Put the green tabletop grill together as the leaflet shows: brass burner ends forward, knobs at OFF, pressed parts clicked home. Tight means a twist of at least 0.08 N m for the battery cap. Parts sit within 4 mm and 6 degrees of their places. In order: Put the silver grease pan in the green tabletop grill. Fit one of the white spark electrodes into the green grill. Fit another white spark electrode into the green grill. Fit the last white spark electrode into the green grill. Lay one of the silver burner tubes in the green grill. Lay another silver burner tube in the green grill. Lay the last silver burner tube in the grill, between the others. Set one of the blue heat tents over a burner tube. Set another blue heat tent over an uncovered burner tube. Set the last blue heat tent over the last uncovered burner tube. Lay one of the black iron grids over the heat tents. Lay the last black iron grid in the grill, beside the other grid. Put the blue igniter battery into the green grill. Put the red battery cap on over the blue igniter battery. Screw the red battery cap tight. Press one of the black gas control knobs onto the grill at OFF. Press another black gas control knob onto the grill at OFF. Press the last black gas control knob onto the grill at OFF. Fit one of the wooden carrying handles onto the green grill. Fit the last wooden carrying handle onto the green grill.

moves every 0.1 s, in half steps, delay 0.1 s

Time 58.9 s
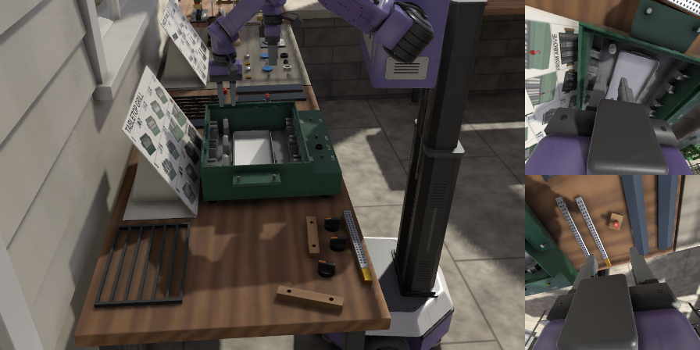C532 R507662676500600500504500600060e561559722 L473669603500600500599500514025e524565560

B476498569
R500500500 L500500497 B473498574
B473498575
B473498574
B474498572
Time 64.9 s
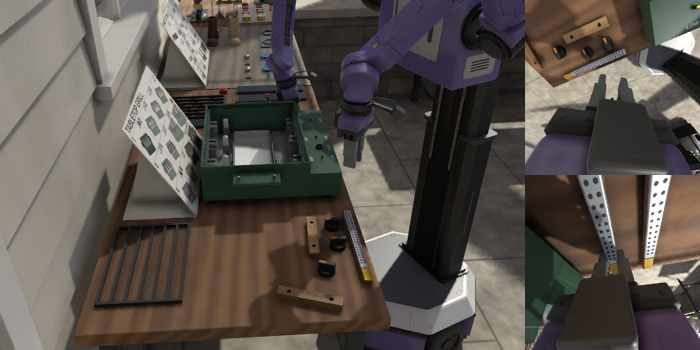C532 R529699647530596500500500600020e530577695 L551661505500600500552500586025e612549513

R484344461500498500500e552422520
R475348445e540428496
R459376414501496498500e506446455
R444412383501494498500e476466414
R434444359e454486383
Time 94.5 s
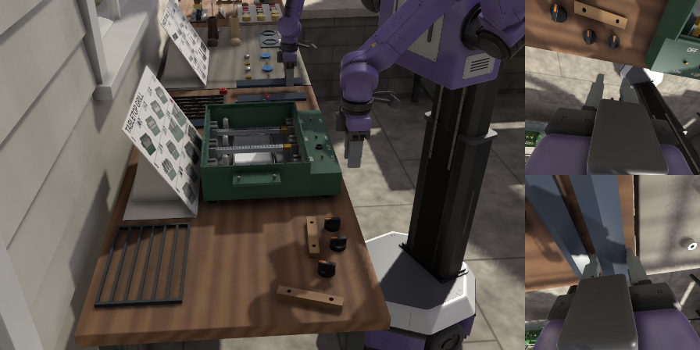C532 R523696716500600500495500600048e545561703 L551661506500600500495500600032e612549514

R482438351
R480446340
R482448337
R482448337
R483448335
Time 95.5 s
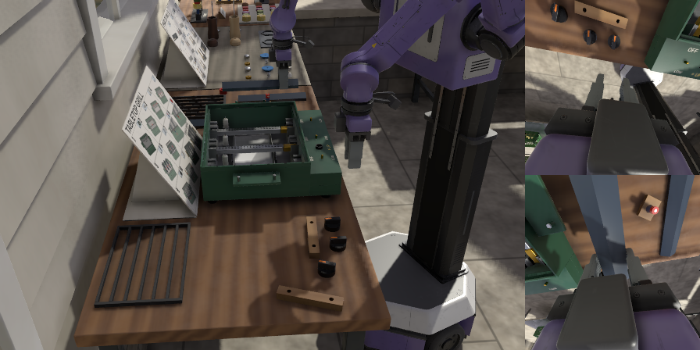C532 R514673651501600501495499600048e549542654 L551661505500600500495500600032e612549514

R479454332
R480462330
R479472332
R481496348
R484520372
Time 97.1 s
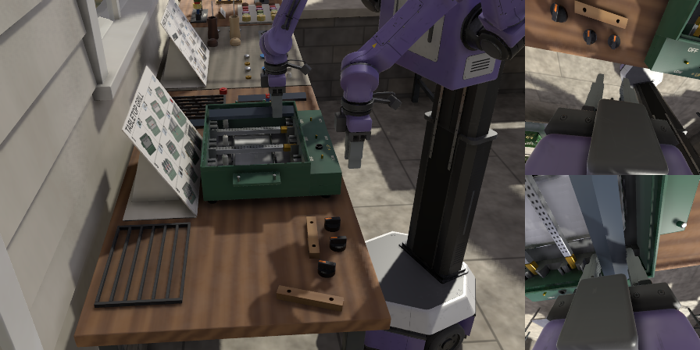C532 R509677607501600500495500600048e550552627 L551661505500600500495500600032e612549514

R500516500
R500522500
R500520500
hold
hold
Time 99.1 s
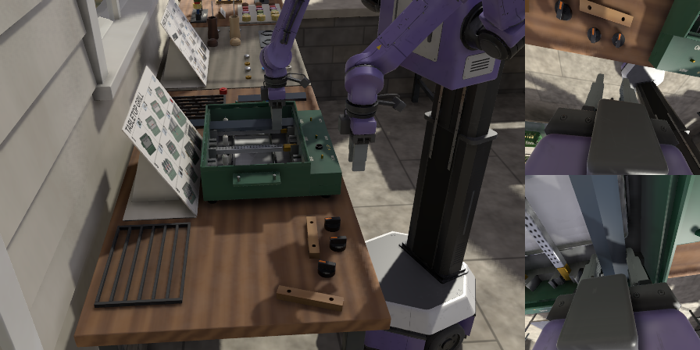C532 R508687607500600500495500600049e545558625 L555661499500600500495500600032e615549511

R500468500 L567500400
R494436505 L556500419
R470412528 L534500450
R444406553
R416428582 L505498494
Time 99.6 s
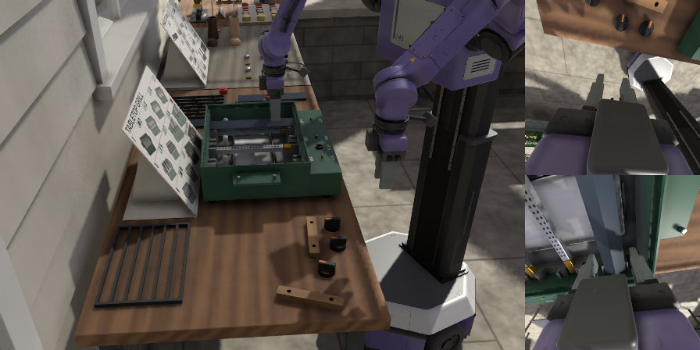C532 R506677609500600500495500600060e548553628 L565661483500600501495499600032e624551504

R394458599
R384488609
R379508613
R379520613
R382534612
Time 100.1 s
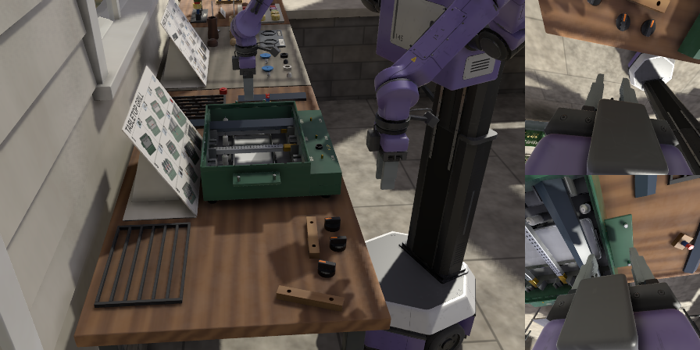C532 R485670629501600500495500600060e541552642 L565661483500600500495500600032e625551503

R392558605500500503500
R406582590
R429590567
R454584543
R478556521
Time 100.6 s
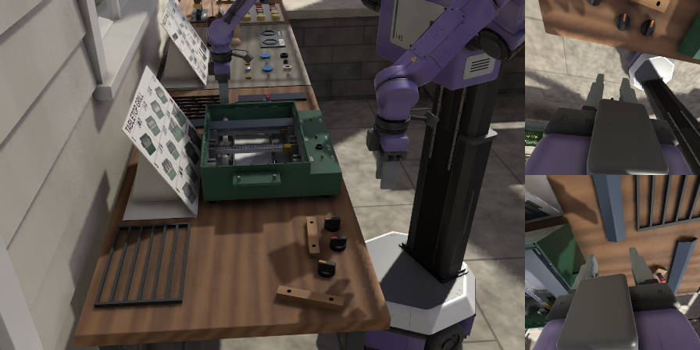C532 R465684648501600500495500600060e526569653 L565661483500600500495500600032e625551504

R493530507
hold
hold
hold
hold
hold
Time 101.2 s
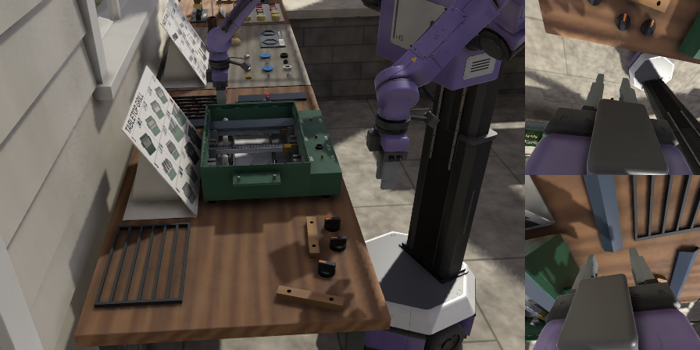C532 R463689650500600500495500600060e523575654 L565661483500600500495500600032e625551504

hold
R477510498500500500505
R458524497
R451550496
R458568497
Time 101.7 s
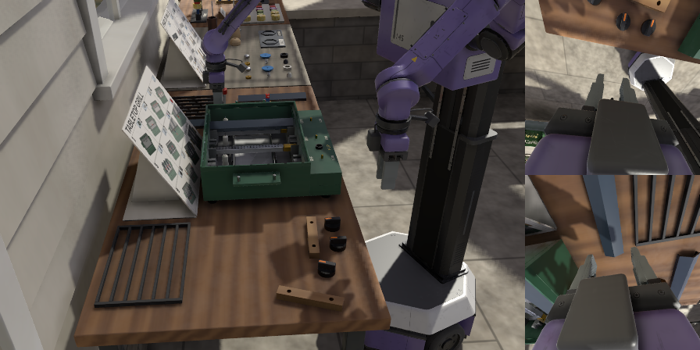C532 R459691649500600500495500600065e522578654 L565661483500600500495500600032e625551504

R474578498
R487574501
R497556500
R500536500
hold
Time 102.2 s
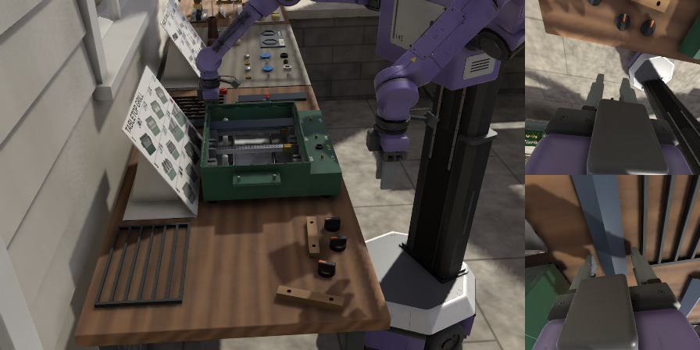C532 R455706649500600500495500600065e518596654 L565661483500600500495500600032e625551504

R500508500
hold
R500500500500500500460
R500500500500500500460
R500500500500500500460
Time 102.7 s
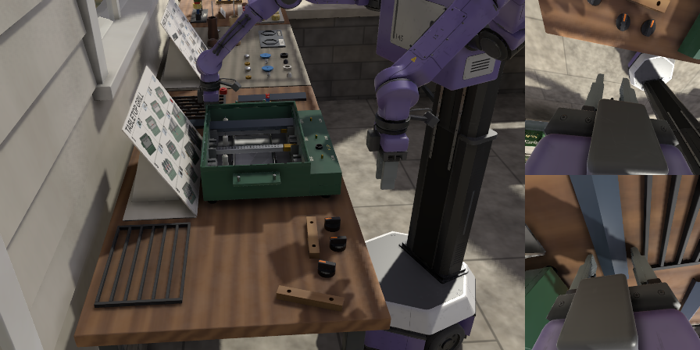C532 R455707649500600500495500600051e518597654 L565661483500600500495500600032e625551504

R500500500500500500490
R500500500500500500490
R500500500500500500490
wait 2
R500468500
R504434498
R515392489
R534366477
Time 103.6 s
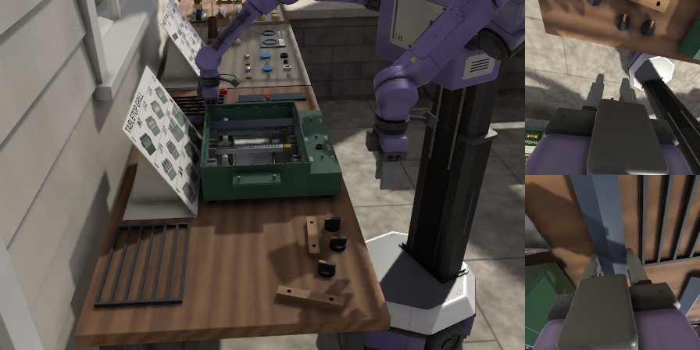C532 R455701649500600500495500600048e518593654 L565661483500600500495500600032e625551504

R552352466
R564350455
R573358447
R579368439
R589382428
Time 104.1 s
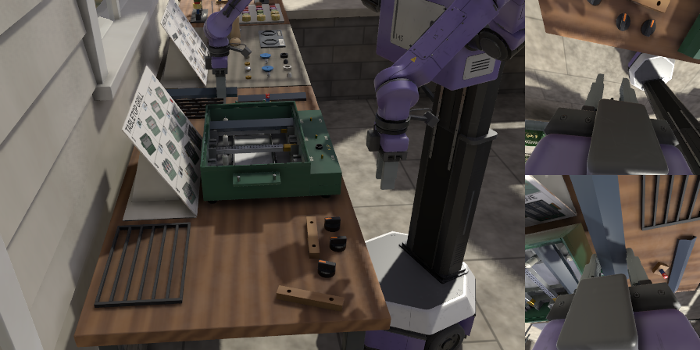C532 R467670639500600500495500600048e531561650 L565661483500600500495500600032e625551504

R595398416
R603430399
R606464387
R605492376
R599508367
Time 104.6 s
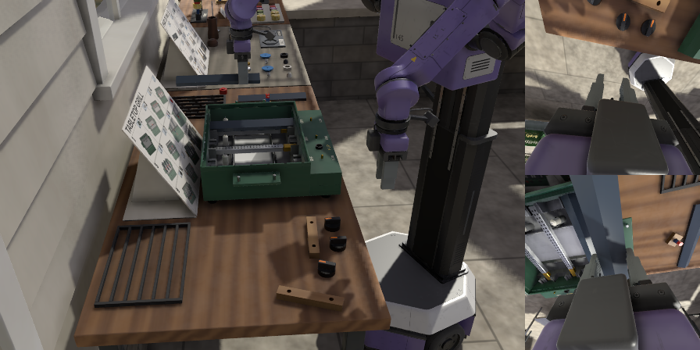C532 R488656619500600500495500600048e548547640 L565661483500600500495500600032e625551504

R589512360
R583514355
R573514351e522518442
R565514345e502528457
R555514342e484538464
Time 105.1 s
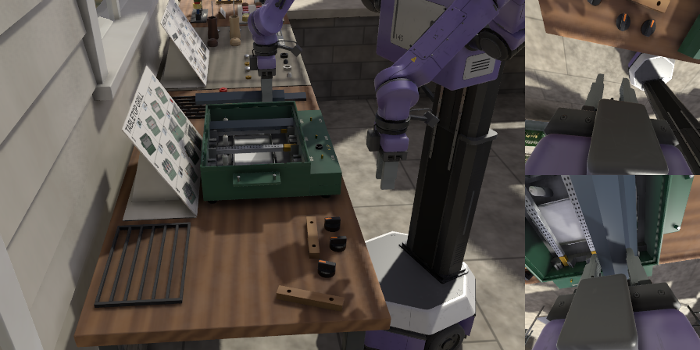C532 R503659593500600501495499600048e555548628 L565661483500600500495500600032e625551504

R546514341e473550463
R535514338e462566460
R529516341e454582457
R518536365e450594459
R509560398e450600466
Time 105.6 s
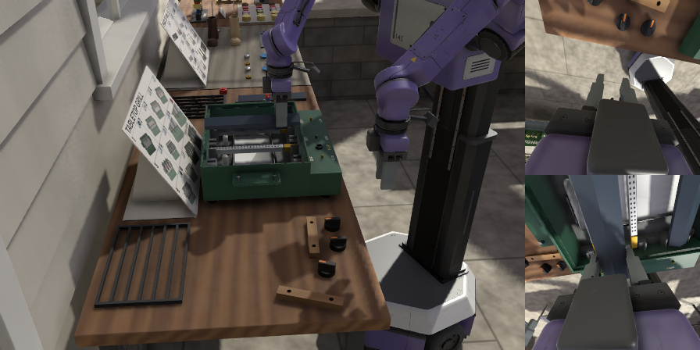C532 R511662560501600501494499600048e549559620 L565661483500600500495500600032e625551504

R503578441e456592476
R500578473e470572483
R499556492
hold
hold
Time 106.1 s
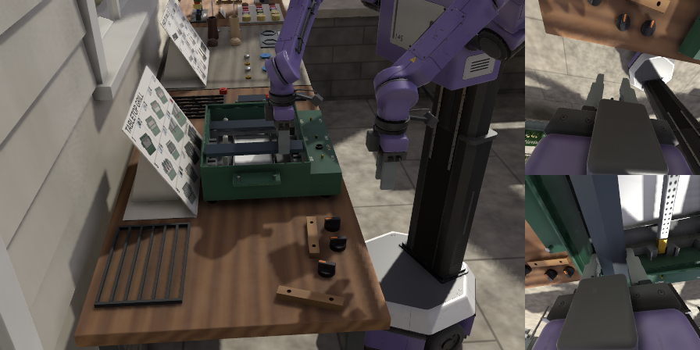C532 R512676550501600500495500600048e541576615 L565661483500600500495500600032e625551504

hold
hold
hold
hold
R499502502
R500508503
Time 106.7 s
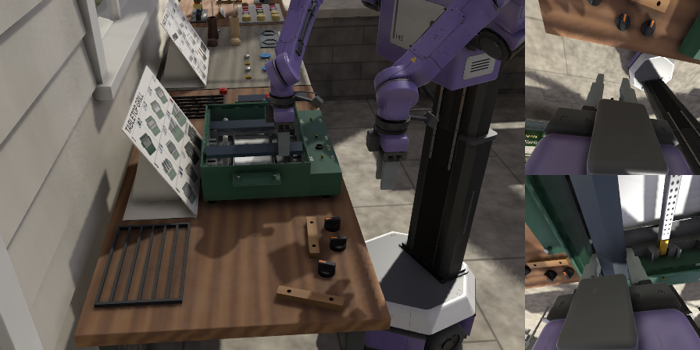C532 R512677550501600500495500600048e541577614 L565661483500600500495500600032e625551504

R499518502
R500524500
R500520500
hold
hold
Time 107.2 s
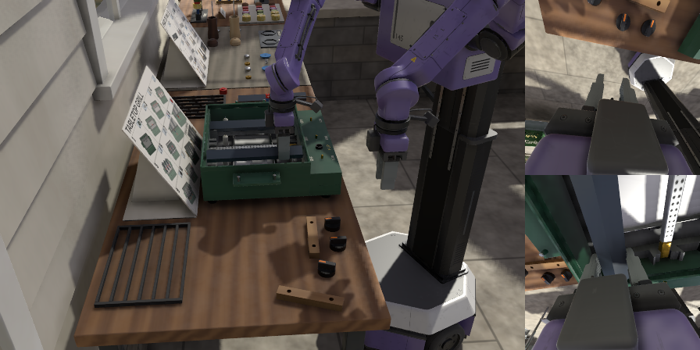C532 R512680550501600500495500600048e541579614 L565661483500600500495500600032e625551504

hold
hold
R500514500
R500528500
R500536500
R499532502
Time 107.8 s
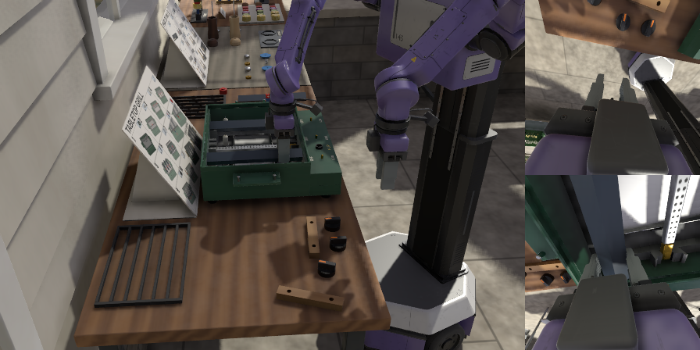C532 R512683550501600500495500600048e541581613 L565661483500600500495500600032e625551504

R500520500
hold
hold
hold
R499500502500500500512
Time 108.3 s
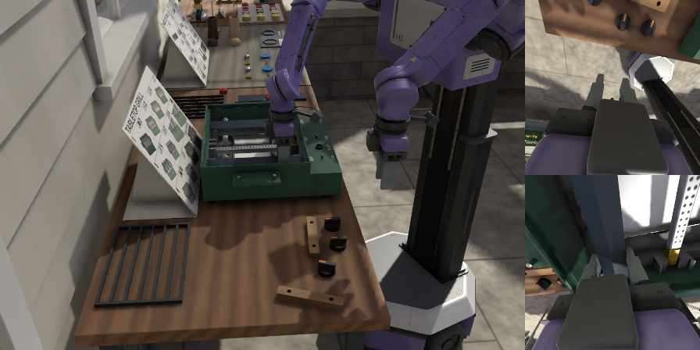C532 R512687550500600500495500600048e540584612 L565661483500600500495500600032e625551504

hold
hold
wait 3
R502494501
R500468503
R502440511
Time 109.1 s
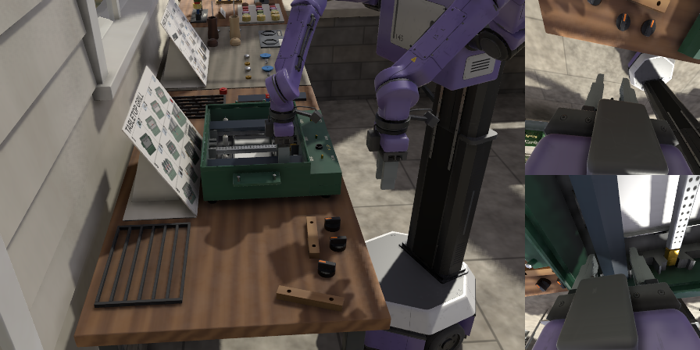C532 R511687550500600500495500600060e540583612 L565661483500600500495500600032e625551504

R505428541
R511434580500500500510
R518452619e494398580
R519470647e494402594
R522482661e497412599
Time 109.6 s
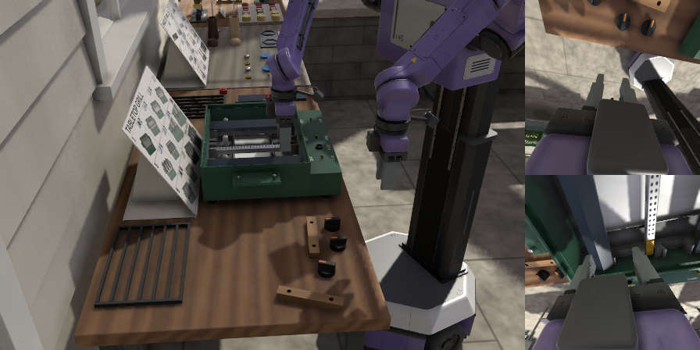C532 R513675560500600500495500600070e541568620 L565661483500600500495500600032e625551503

R523486667501498498500e503420601
R524486668e508428602
R526486669e514436604
R525488671e518444604
R525490671e523450605
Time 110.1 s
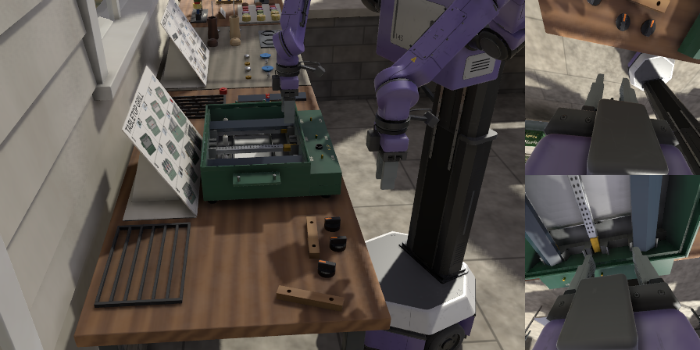C532 R517672593500600499494501600070e542551641 L565661483500600500495500600032e625551503

R523492670e526458608
R523496670e530466605
R524506668e527476599
R525518666503498500500e523486588
R524532665e515496578
